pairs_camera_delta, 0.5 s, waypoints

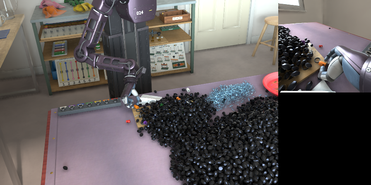R -15 66 1352, 48 88 1, -70 39 -59, 10, tips 14 23 90, 14 55 92, 5 37 62, -8 34 56, -18 33 50. Base. Camera 733, -7 -87 -49

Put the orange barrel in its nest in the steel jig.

position x=+0 y=+5 z=+2 rotation rx=-0.1 ry=-0.3 rz=-0.2 grip=+1 thumb thumb_x=+0 thumb_y=+0 thumb_z=+0 index index_x=+0 index_y=+1 index_z=-1 middle middle_x=+0 middle_y=+0 middle_z=+0 ring ring_x=+0 ring_y=+1 ring_z=+0 little little_x=+0 little_y=+0 little_z=+0 | base forward=+1 left=+0 turn_left=+0.0
